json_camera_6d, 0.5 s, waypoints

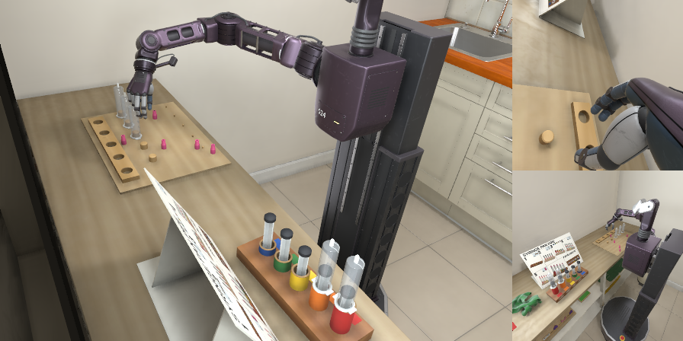R -333 -181 1285, -5 83 56, -15 55 -82, 44, tips 12 11 105, 20 68 105, 5 68 106, -9 34 55, -18 33 50. Base. Camera 765, 6 -82 -56
{"arm": {"position": [-0.333, -0.181, 1.285], "rotation": [0.987, 0.127, -0.096, -0.151, 0.550, -0.822], "gripper": 0.044, "thumb": [0.012, 0.011, 0.105], "index": [0.020, 0.068, 0.105], "middle": [0.005, 0.068, 0.106], "ring": [-0.009, 0.034, 0.055], "little": [-0.018, 0.033, 0.050]}, "base": [0.000, 0.000, 0.000]}

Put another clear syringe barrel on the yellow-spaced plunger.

{"arm": {"position": [-0.332, -0.181, 1.284], "rotation": [0.987, 0.128, -0.095, -0.150, 0.550, -0.821], "gripper": 0.044, "thumb": [0.012, 0.011, 0.105], "index": [0.020, 0.068, 0.105], "middle": [0.005, 0.068, 0.106], "ring": [-0.009, 0.033, 0.054], "little": [-0.018, 0.033, 0.050]}, "base": [-0.001, -0.110, 0.002]}
